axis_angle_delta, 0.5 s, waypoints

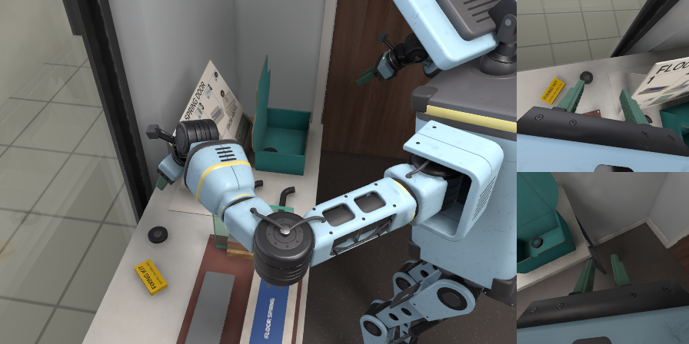R 487 -270 176, 66 23 -71, 33 -94 0, 30. L 537 500 231, 53 4 -85, 17 -98 6, 65. Base. Camera -137 918 972, 49 -53 -69, -73 -68 0

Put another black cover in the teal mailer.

right position: 0.0 0.0 0.0
left position: 0.7 6.1 -9.6; rotation: 0.36 -0.76 -0.54 8.7
base: 0.0 0.0 0.0
